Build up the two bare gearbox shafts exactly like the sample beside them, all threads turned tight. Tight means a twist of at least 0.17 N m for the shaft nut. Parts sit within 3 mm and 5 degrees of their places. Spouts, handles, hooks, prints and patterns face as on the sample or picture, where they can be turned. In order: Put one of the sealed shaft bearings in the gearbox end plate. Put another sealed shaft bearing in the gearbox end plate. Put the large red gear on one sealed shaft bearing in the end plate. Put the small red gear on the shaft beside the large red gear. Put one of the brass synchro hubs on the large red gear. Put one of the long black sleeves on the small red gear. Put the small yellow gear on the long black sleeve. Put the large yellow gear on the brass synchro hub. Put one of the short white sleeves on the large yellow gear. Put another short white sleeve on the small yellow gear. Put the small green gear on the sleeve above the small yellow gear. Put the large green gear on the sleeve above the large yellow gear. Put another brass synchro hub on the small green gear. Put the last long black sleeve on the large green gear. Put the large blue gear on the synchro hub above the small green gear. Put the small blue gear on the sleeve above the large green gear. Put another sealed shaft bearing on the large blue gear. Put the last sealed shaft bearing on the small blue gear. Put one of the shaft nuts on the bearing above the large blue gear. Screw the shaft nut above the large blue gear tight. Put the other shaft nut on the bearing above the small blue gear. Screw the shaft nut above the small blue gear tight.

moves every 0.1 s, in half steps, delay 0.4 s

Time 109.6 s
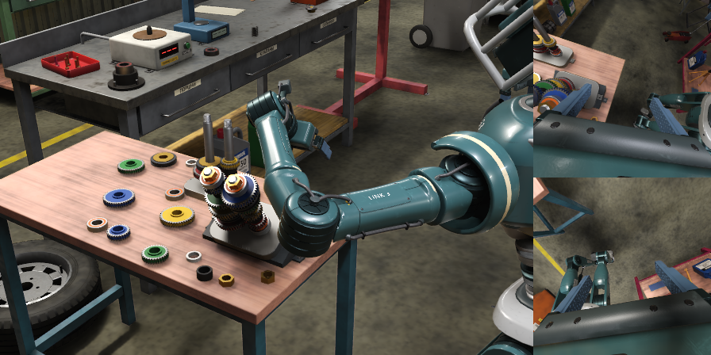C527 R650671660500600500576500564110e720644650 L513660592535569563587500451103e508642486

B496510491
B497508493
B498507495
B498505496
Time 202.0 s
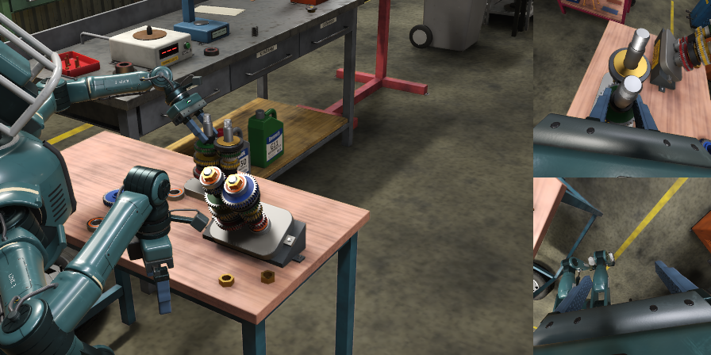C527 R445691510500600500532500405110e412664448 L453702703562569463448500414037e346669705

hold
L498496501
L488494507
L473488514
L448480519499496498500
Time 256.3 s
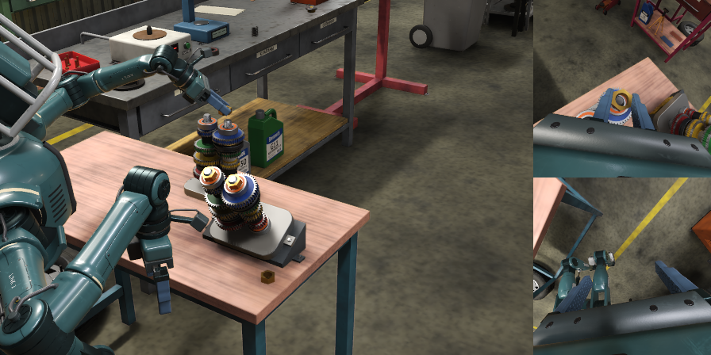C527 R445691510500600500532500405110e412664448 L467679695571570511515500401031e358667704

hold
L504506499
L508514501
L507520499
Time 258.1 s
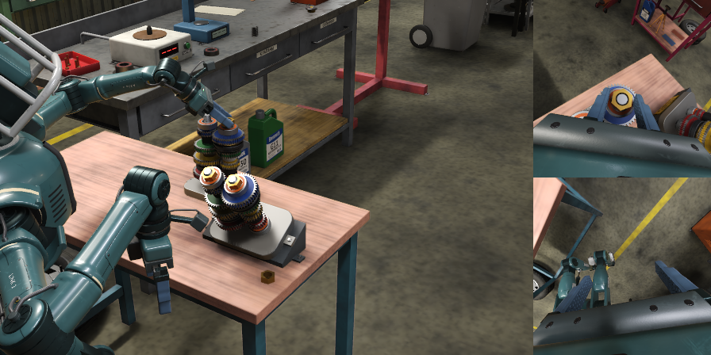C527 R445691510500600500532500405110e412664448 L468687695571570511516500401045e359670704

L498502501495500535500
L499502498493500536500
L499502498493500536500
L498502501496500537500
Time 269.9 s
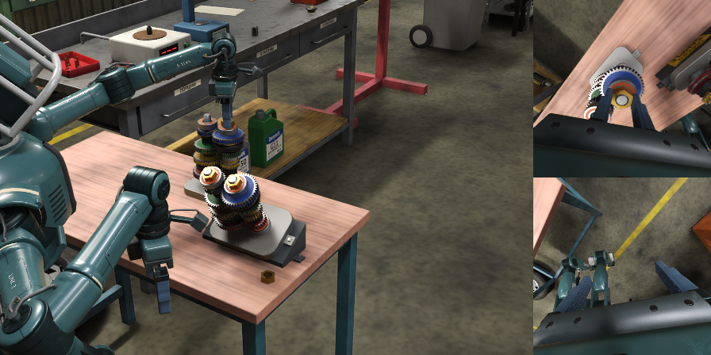C527 R445691510500600500532500405110e412664448 L466688694500600500474500403032e395656684

L500500503500604500500
L500500503500604500500
L501500502500604500500
L501500502500604500500
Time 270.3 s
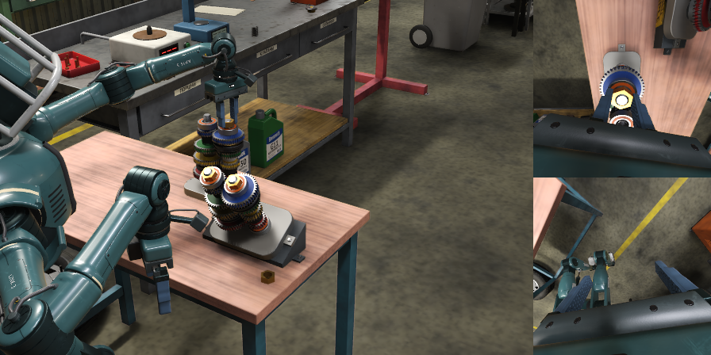C527 R445691510500600500532500405110e412664448 L466688694499600500414499449032e395655684

L501500502500604500500
L501500502500604500500
L501500502500602500500
L501500502500594500500
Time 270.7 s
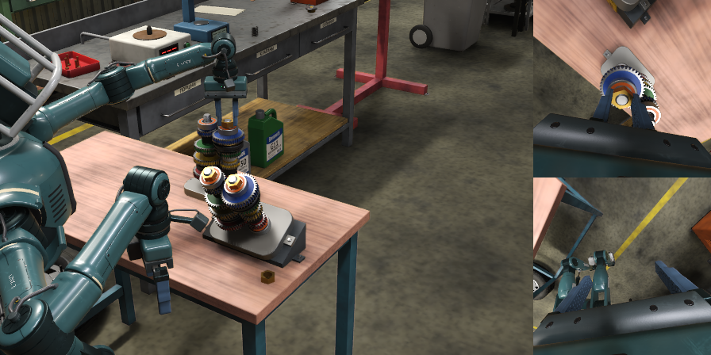C527 R445691510500600500532500405110e412664448 L466688694499600500403499523031e395655684

L501500502500580500500
L501500502500548500500
hold
hold
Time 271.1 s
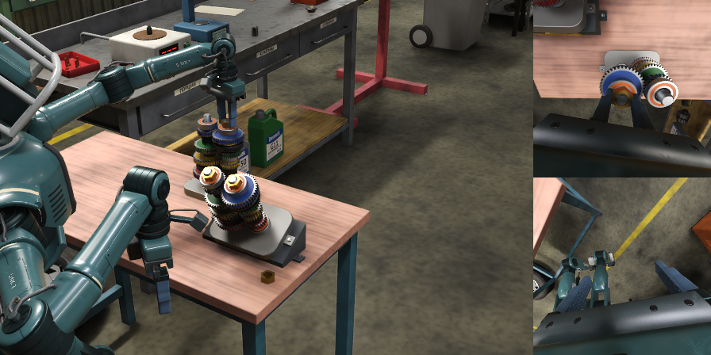C527 R444691510500600500532500405110e412664448 L466688694499600500446500584031e395655685

hold
L501500502500496500512
L501500502500488500500
L501500502500458500500
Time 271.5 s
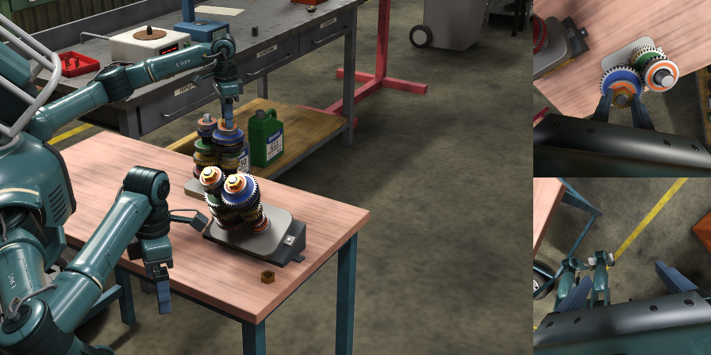C527 R445691510500600500532500405110e412664448 L466688694500600500473500596031e394655685

L502500499500428500500
L500500500500406500500
L500500500500396500500
L500500500500390500500
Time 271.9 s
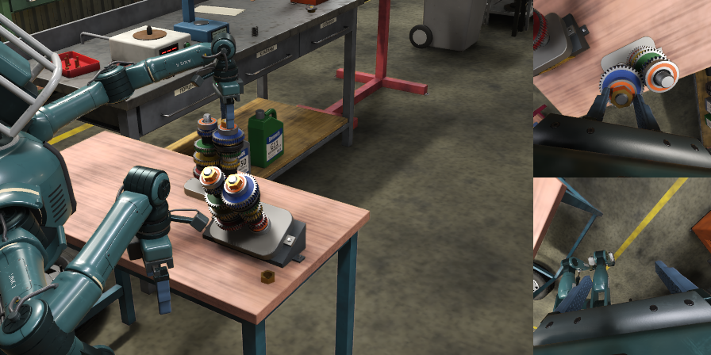C527 R445691510500600500532500405110e412664448 L466688695500600500459500591043e395655685

L500500500499390498500
L500500500499390498500
L500500500500390500500
L499500498500390500500
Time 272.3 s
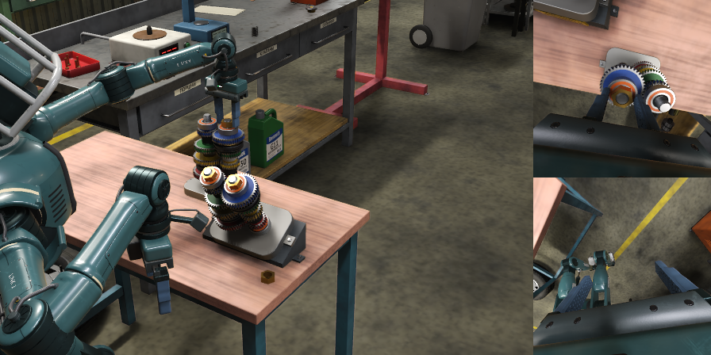C527 R445691510500600500532500405110e412664448 L466688694499600500408499539043e395655684

L499500498500388500500
L500500500500388500500
L502500499500390500500
L500500500500390500500
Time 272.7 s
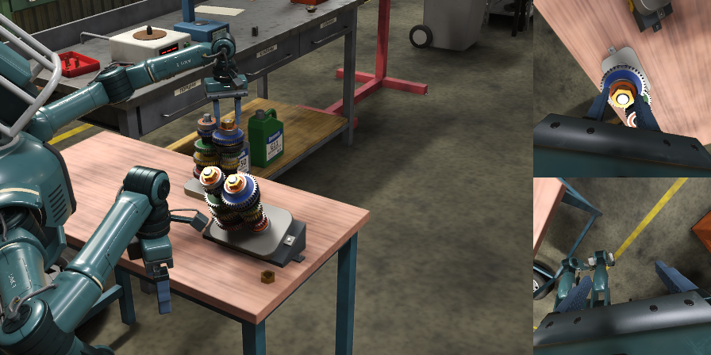C527 R445691510500600500532500405110e412664448 L466688694500600500409500459043e395655685

L500500500500390500500
L501500502500390500500
L500500500500388500500
L500500500500388500500
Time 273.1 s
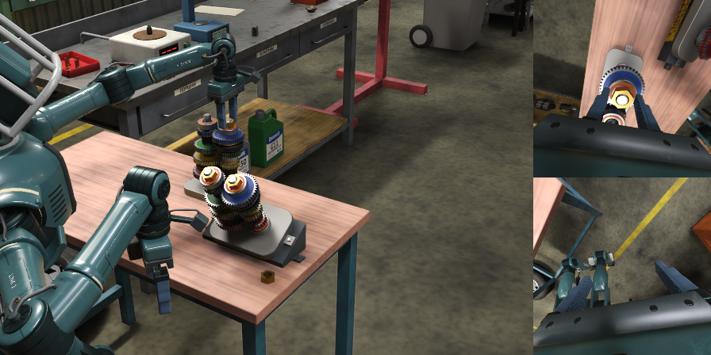C527 R445691510500600500532500405110e412664448 L466688694500600500468500405043e395656685

L498500501500390500500
L500500500500390500500
L500500500500390500500
L500500500500390500500
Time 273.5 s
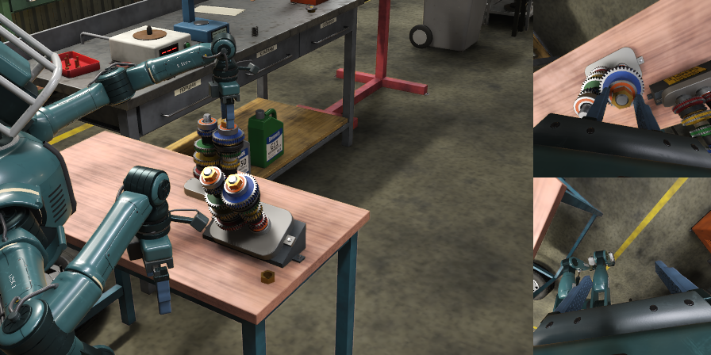C527 R445691510500600500532500405110e412664448 L466688694500600500539500408043e395656684

L500500500500390500500
L500500500500390500500
L500500500500390500500
L500500500500398500500
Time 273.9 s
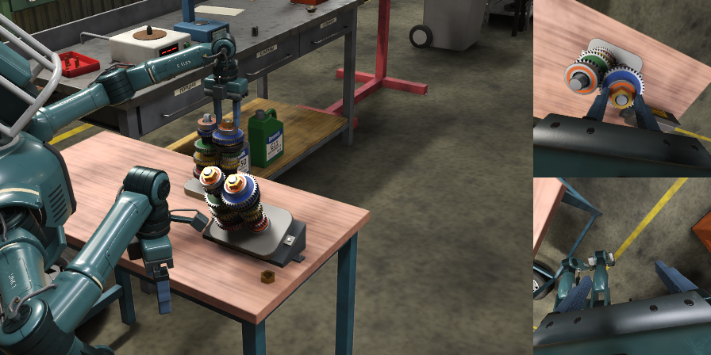C527 R445691510500600500532500405110e412664448 L466688694500600500597500476043e395656684

L500500500500414500483
L500500500500446500500
L500500500500482500500
L500500500499526498500
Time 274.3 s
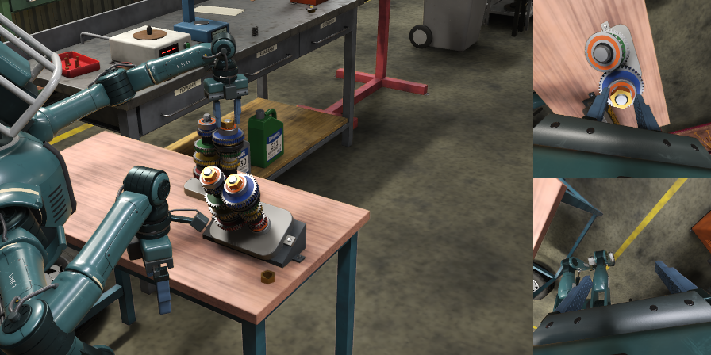C527 R445691510500600500532500405110e412664448 L466688694500600500589500545043e395657684

L503500500500564500500
L503500500500588500500
L503500500502600499492
L500500500502604499500
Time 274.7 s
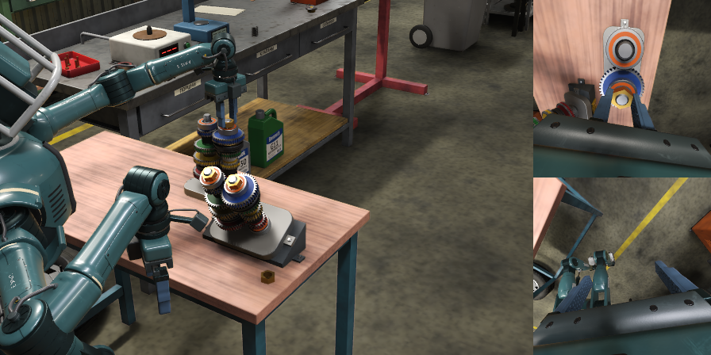C527 R445691510500600500532500405110e412664448 L466688694500600500575501566031e395657684

L500500500500604500500
L500500500500604500500
L500500500499604498500
L500500500500604500500
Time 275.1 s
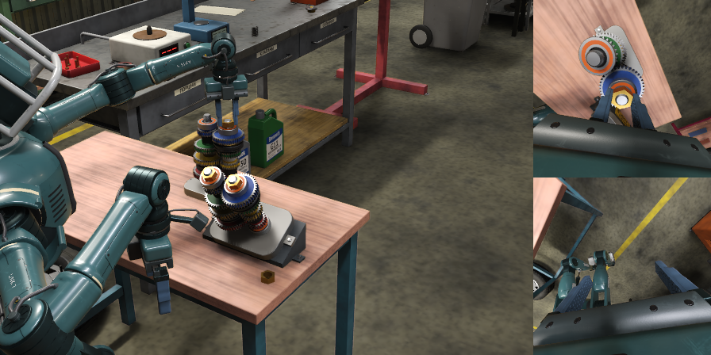C527 R445691510500600500532500405110e412664448 L466688694499600500599501511031e395657684

L500500500500604500500
L500500500500602500500
L500500500500602500500
L500500500500604500500
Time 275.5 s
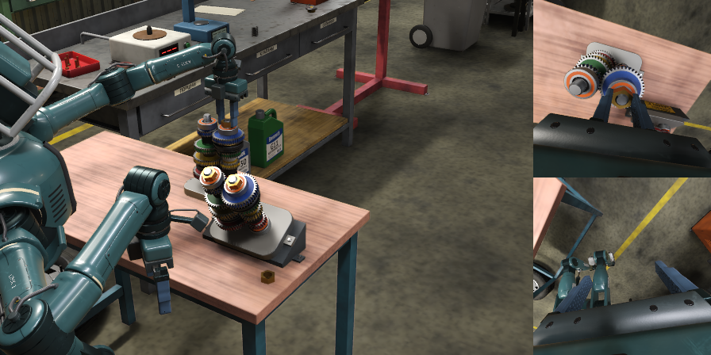C527 R445691510500600500532500405110e412664448 L466688694500600500572500431031e395656684

L498500501500604500500
L498500501500604500500
L498500501500604500500
L498500501500604500500
